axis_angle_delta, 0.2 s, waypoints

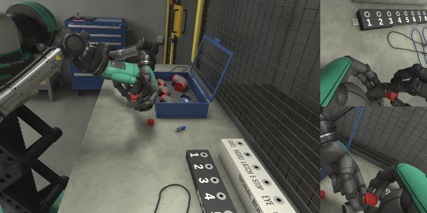R 521 -43 189, 15 34 -93, 92 29 26, 18, tips 15 31 124, 24 63 125, 5 65 125, -10 43 56, -22 41 51. L 520 -21 154, -42 -83 -36, -73 8 68, 19, tips 15 -30 124, 24 -64 125, 6 -64 125, -10 -43 56, -22 -42 51. Base. Camera 684 -641 462, -12 89 -45, 99 16 5

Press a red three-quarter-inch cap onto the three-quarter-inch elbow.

right position: 0.2 0.4 -1.1; gripper: 0.3; thumb: 0.4 2.9 -1.2; index: -0.3 -1.7 -0.6; middle: 0.1 -1.5 -0.6; ring: 0.0 0.0 0.0; little: 0.0 0.0 0.0
left position: 0.0 0.0 0.0; gripper: 0.4; thumb: 0.5 -3.1 -1.3; index: -0.2 1.7 -0.6; middle: 0.0 1.5 -0.7; ring: 0.0 0.0 0.0; little: 0.1 0.0 0.0
base: 0.0 0.0 0.0
